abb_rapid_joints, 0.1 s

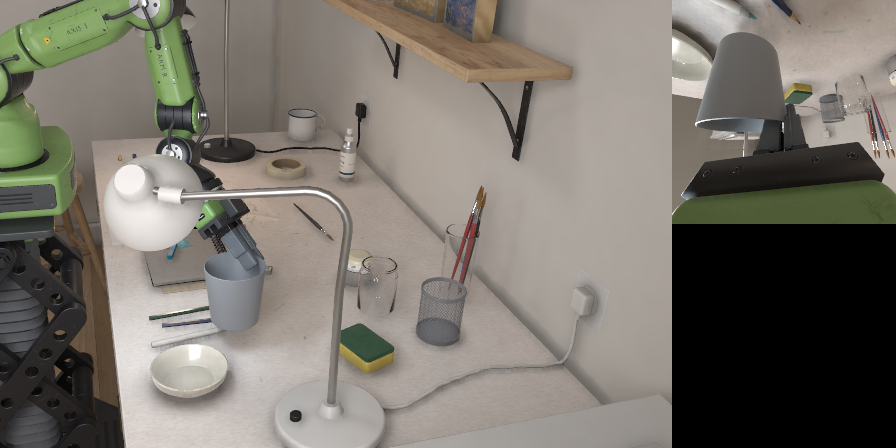R joints 22 58 -6 119 15 -38 23, 420 -290 141, 47 -53 -71, 68 73 -9, 9. Torso joints 291. Camera 162 -1396 764, 31 84 -43, 95 -32 6
MoveAbsJ [22.2,57.8,-6.4,119.2,15.0,-37.9,22.6], vmax, fine, tool0;
g_MoveTo 8.7;
Set_torso [291.3];

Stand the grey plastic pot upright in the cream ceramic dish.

MoveAbsJ [27.2,58.3,-8.4,118.9,14.3,-37.5,23.4], vmax, fine, tool0;
g_MoveTo 6.2;
